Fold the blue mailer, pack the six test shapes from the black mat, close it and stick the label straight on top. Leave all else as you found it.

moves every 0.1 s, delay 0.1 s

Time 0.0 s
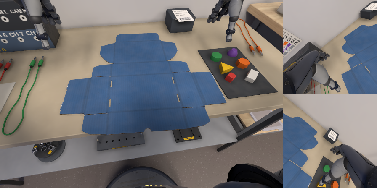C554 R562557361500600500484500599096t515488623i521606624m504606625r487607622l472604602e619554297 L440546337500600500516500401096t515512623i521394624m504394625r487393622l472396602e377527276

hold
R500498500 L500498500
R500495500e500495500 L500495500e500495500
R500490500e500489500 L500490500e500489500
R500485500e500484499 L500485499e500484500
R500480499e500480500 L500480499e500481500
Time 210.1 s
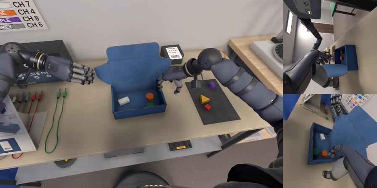C554 R531623350500600500409500541054t515512624i523581625m506581626r490540566l479539560e609593291 L440603350554569548424515563064t515493624i521413626m504413626r487413622l472411609e381588271

R549504518500512500500
R550505519500511499500
R550506519500510499500
R549507519500510500500
R549507519500510500500
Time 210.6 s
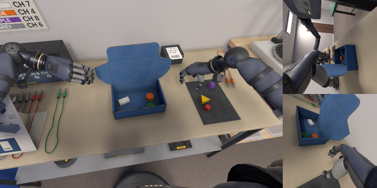C554 R561626361500600500421500562054t515512624i523581625m506581626r490540566l479539560e621584280 L440603350554569548424515563064t515493624i521413626m504413626r487413622l472411609e381588271

R549507519500510499500
R549507519500510499500
R549507520500510500500
R549507519500510500500
R549506519501510500500
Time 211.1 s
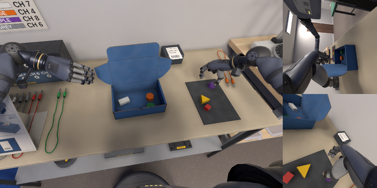C554 R589629372500600499434500575054t515512624i523581625m506581626r490540566l479539560e623582279 L440603350554569548424515563064t515493624i521413626m504413626r487413622l472411609e381588271

R549506519501510499500
R537505515500507499500
R517503507
hold
hold
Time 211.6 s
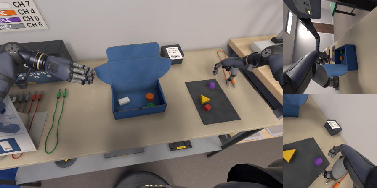C554 R604632378500600499442500582054t515512624i523581625m506581626r490540566l479539560e621582281 L440604350554569548424515563064t515493624i521413626m504413626r487413622l472411609e381588271

hold
hold
R493512499500495500500t500504500i500497500m500497500
R486525498500490500500t501510499i500495500m500495499r500501499l500500499
R486529498500491500500t500503500i500497500m500497500r500501500
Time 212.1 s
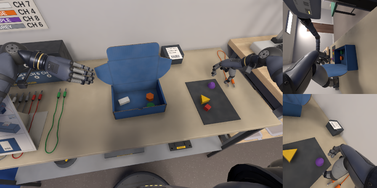C554 R601637377500600500436500577049t515515624i523579625m506579625r490540566l479539560e619585282 L440603350554569548424515563064t515493624i521413626m504413626r487413622l472411609e381588271

R491526499500494500500t500512499i500494500m500494499r500500499
R495524499500497500500t499497500i500501500m500501500r500500501
R498521499m500501500l500500501
R500512499
hold
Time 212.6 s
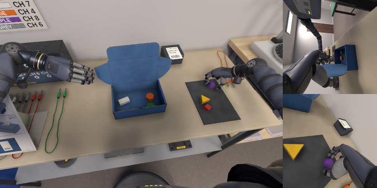C554 R598648377500600500432500573046t515516624i523578625m506577625r490540567l478539560e615590283 L440603350554569548424515563064t515493624i521413626m504413626r487413622l472411609e381588271

R500500500
Rr500500499
Rt500504500i500496500m500496500
Rt500505500i500495500m500495500
hold
Rt500504500i500495500m500495500
Rt500503500i500495500m500495500
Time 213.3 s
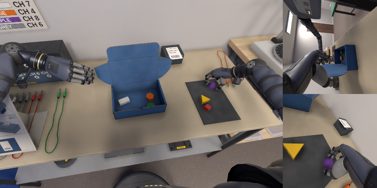C554 R598648377500600500432500574038t515520624i523574625m506573625r490540566l478539560e615590283 L440603350554569548424515563064t515493624i521413626m504413626r487413622l472411609e381588271

Rt500503500i500495500m501500500
Rt500498500i500495500m500501500
Rt500501500i500499500m500499500
Rt501504499m500496499r500500499l501501498
Rm500497499r500500497
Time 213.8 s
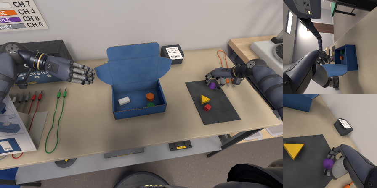C554 R598648377500600500432500574036t515520624i524570626m506572625r490540566l479539560e615590283 L440603350554569548424515563064t515493624i521413626m504413626r487413622l472411609e381588271

Ri500499500l501500497
Rt500504500r500500497l500500498
Rr500501498l500500498
Ri500498499
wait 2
R500498500500499500500
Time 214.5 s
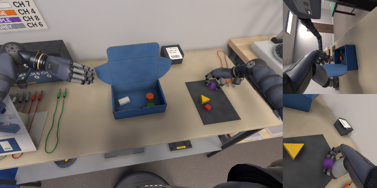C554 R598648377500600500432500574035t515521624i524570625m507572625r490541562l479540556e615590283 L440603350554569548424515563064t515493624i521413626m504413626r487413622l472411609e381588271

R499490500
R498480499
R491474496500498500500
R482474492500495500500e510488496
R470478487500491500500
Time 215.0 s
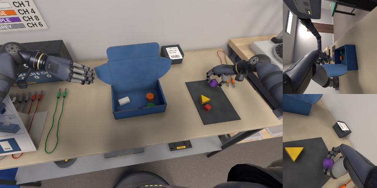C554 R595640376500600500430500571035t515521624i524570625m507571625r490541562l479540556e619586282 L440603350554569548424515563064t515493624i521413626m504413626r487413622l472411609e381588271

R461482483500488500500
R455486480500486500500
R452488479500486501500
R451488479500486501500
R451488479499486501500
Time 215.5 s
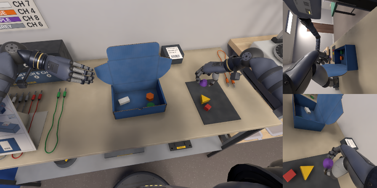C554 R573631366501600500415500553035t515521624i524570625m507571625r490541562l479540556e620585281 L440603350554569548424515563064t515493624i521413626m504413626r487413622l472411609e381588271

R452488479499486500500
R452488479500485500500
R451489480500486501500
R450491481500487501500
R449494482500487500500
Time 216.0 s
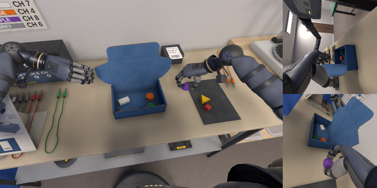C554 R546625354500600500404500529035t515521624i524570625m507571625r490541562l479540556e613590288 L440603350554569548424515563064t515493624i521413626m504413626r487413622l472411609e381588271

R449496483500488500500
R448498484499489500500
R448499485499489500500
R448500486500490501500
R448500486500490501500
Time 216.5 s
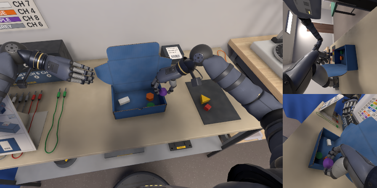C554 R517623345501600500400501507035t515521624i524570625m507571625r490541562l479540556e597597299 L440603350553569548424515563064t515493624i521413626m504413626r487413622l472411609e381588271

R447500486500490500500
R448501486500490500500
R453505487500491501500
R460511489500492501500
R471522492501494500500
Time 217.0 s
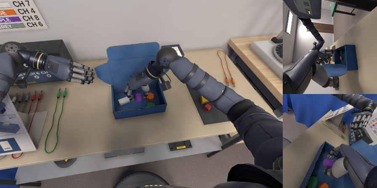C554 R490625338500600499401500488035t515521624i524570625m507571625r490541562l479540556e577601308 L440603350554569548424515563064t515493624i521413626m504413626r487413622l472411609e382588271

R482531495501496500500
R492536497
R498537499
R501533499500500501500
R501526499
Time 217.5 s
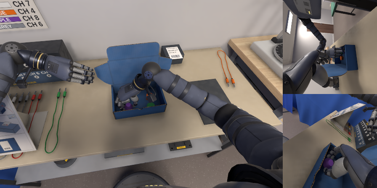C554 R483643336501600500401501483035t515521624i524570625m507571625r490541562l479540556e573607303 L440603350554569548424515563064t515493624i521413626m504413626r487413622l472411609e381588271

R500514500
R500504500
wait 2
Rt500502500i500499500m500499500
R500500500t500501500i500499500m500499500
Rt500498500i500502500m500502500
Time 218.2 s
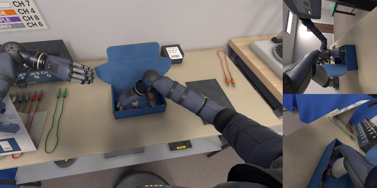C554 R483648336500600500401500483035t515520625i524570625m507572625r490541562l479540556e573608302 L440603350554569548424515563064t515493624i521413626m504413626r487413622l472411609e381588271

Rt500497500i500503500m500503500
Rt500496500i500505500m500505500
Rt500495500i500507500m500505500r500500501l500500501
Rm500504500r500500502l500500502
Rt500498500i500504500
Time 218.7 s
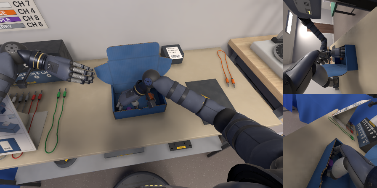C554 R483648336500600500401500483046t515516625i524576625m507577625r490541562l479540556e573608302 L440603350554569548424515563064t515493624i521413626m504413626r487413622l472411609e381588271

Rr500500502l500500502
Rm500501500r500500502
R501494500
R501482500r500499501l501500501
R502472500r500499501
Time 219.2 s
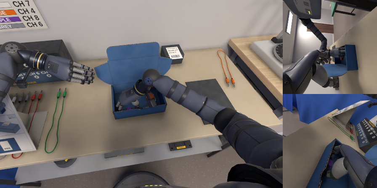C554 R483645336500600500401500483049t515514625i524579625m507579625r490541565l478539559e573607303 L440603350554569548424515563064t515493624i521413626m504413626r487413622l472411609e381588271

R503466500
R504462501
R505458501
R516465504500499500500
R533482509500496499500
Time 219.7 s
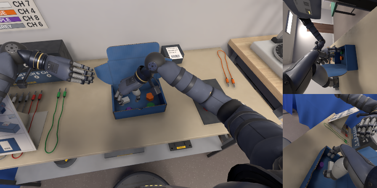C554 R487625337500600501402500483049t515514625i524579625m507579625r490540566l479539559e576600308 L440603350554569548424515563064t515493624i521413626m504413626r487413622l472411609e382588271

R545495512499494500500
R548499514499494500500
R548499514500494500500
R547498513500493500500
R547498513499493499500
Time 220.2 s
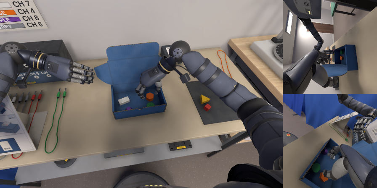C554 R513623344500600501404500471049t515514625i524579625m507579625r490540566l479539559e592595305 L440603350554569548424515563064t515493624i521413626m504413626r487413622l472411609e381588271

R546498513499494499500
R547499512500494500500
R547501509500493500500
R547503504500493500500
R547506500500492499500
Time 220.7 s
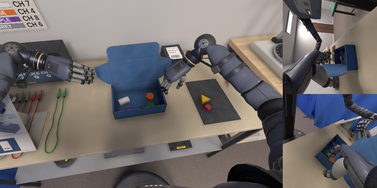C554 R538623350499600500409500459049t515514625i524579625m507579625r490540566l479539559e603590300 L440603350554569548424515563064t515493624i521413626m504413626r487413622l472411609e381588271

R548508497500491499500
R548509495500491499500
R547510494500492500500
R547511493500492500500
R547510493499491499500e515488488
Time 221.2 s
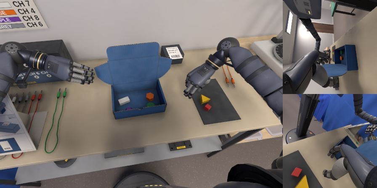C554 R565628347499600501416500445049t515514625i524579625m507579625r490540566l479539559e613585292 L440603350554569548424515563064t515493624i521413626m504413626r487413622l472411609e381588271

R547510493499491499500
R536507495500493500500
R517503498
hold
R499500500
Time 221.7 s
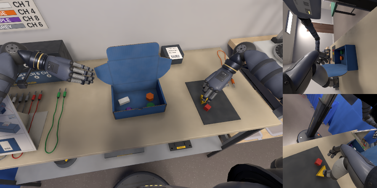C554 R580631345499600500422500437049t515514625i524579625m507579625r490540566l479539559e617582289 L440603350554569548424515563064t515493624i521413626m504413626r487413622l472411609e381588271

hold
hold
R501513493t500505500i500496500m500496500
R502526487t501506499i500497500m500497500
R502528487t501520496i499491499m499491498r500501498l500500498
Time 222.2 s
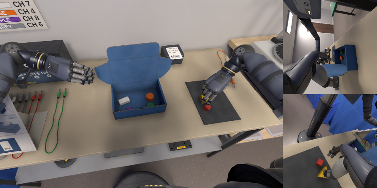C554 R580637342500600500422500437044t515518625i524576625m507576625r490540566l479539559e618583286 L440603350554569548424515563064t515493624i521413626m504413626r487413622l472411609e381588271

R501525492t500506499i499497500m500497499r499500500l500499500
R500524496t501517497i499491499m500491498r500500498l500500498
R500521498t499491502i500503501m500503501r500500501l500500501
R500513500t500491502
hold
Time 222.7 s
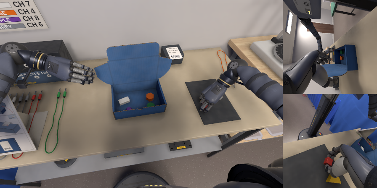C554 R580648340500600500422500437033t515524624i523573625m506573625r490540565l479539559e617587285 L440603350554569548424515563064t515493624i521413626m504413626r487413622l472411609e381588271

hold
Rt500497500
Rt500505500i500495500m500497501
Rt500507500m500496501
Rt500506500i500494500m500495500
Rt500505500i500494500m500494500
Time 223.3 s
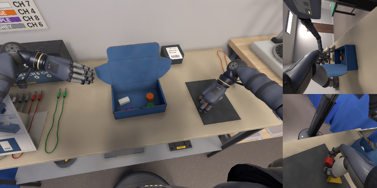C554 R580648340500600500422500437031t515524625i523570626m506571626r490540566l479539559e617587285 L440603350554569548424515563064t515493624i521413626m504413626r487413622l472411609e381588271

Rt500505500i500494500m500494500
Rt500505500i500494500m500495500
Rt500506500i500494500m500494500
Rt500506500i500494500m500494500
Rt500503499i500498499m500499499
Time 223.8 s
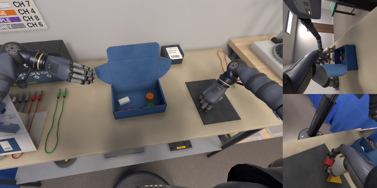C554 R580648340500600500422500437021t515527625i524563626m506564626r490540566l479539559e617587285 L440603350554569548424515563064t515493624i521413626m504413626r487413622l472411609e381588271

Rt500508497i500496498m500498498r500500499l500500499
Rt500509497r500500497l500500497
Rm500496499
Ri499495499r500500497
Rr500500497l501501498
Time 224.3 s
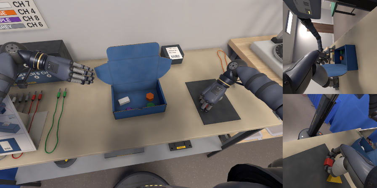C554 R580648340500600500422500437020t515528624i524563625m506564626r490540563l478539557e617587285 L440603350554569548424515563064t515493624i521413626m504413626r487413622l472411609e381588271

hold
hold
Rt501508499r500501498l500500498
hold
R500498500
R500490500
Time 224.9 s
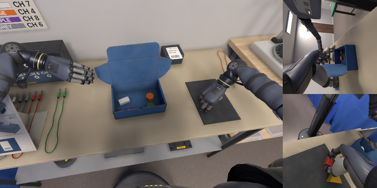C554 R580648340500600500422500437020t515528625i524562626m506564626r490541559l479540554e617587285 L440603350554569548424515563064t515493624i521413626m504413626r487413622l472411609e381588271

R499481500500501500500
R496477501500503500500
R491477502500506500500
R487480504500510500500
R483484505500514500500
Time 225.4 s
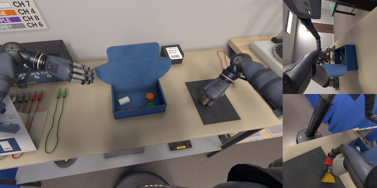C554 R578638341500600500418500443020t515528625i524562626m506564626r490541559l479540553e619584284 L440603350554569548424515563064t515493624i521413626m504413626r487413622l472411609e381588271

R479488506500516500500
R477491506500517500500
R477492506500518501500
R477492507500518501500
R477492507500518500500e502498499
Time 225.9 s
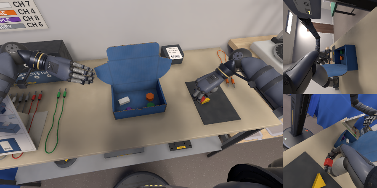C554 R566632344500600500404500471020t515528625i524562626m506564626r490541559l479540553e619584283 L440603350554569548424515563064t515493624i521413626m504413626r487413622l472411609e381588271

R477492507500518500500
R477492507500518501500t502509498
R477492506501518501500
R477491506501518500500
R477491506500518500500
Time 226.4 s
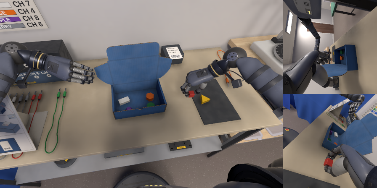C554 R553627348500600500400500505020t516528625i524562626m506564626r490541559l479540553e619584284 L440603350554569548424515563064t515493624i521413626m504413626r487413622l472411609e381588271

R477492507500519500500
R477493507500519500500
R474494506500518500500
R472495505500518500500
R470497504501518500500
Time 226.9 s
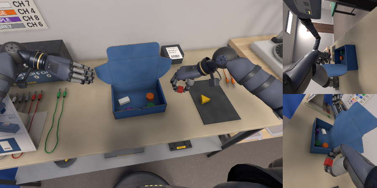C554 R540624352501600499408501539020t516528625i524562626m506564626r490541559l479540553e615587288 L440603350554569548424515563064t515493624i521413626m504413626r487413622l472411609e381588271

R467498503501518500500
R466499503500518500500
R465500503500518501500
R465500503500518501500
R465501503500519500500
